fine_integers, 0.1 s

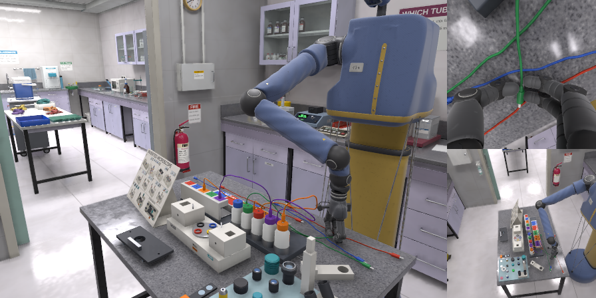R 551 77 2, -1 0 -100, -74 -67 1, 7, tips 0 -16 159, 15 12 160, -15 15 160. Base. Camera 1669 499 690, -71 -65 -27, -68 74 -1
55053,7678,210,28678,-12815,-198,666,0,-1580,15853,1517,1198,15993,-1517,1473,16012,0,0,0

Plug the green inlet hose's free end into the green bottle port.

55085,7653,-127,28669,-12839,-160,750,0,-1813,15817,1517,698,15993,-1517,1590,15975,-6,-1,-3
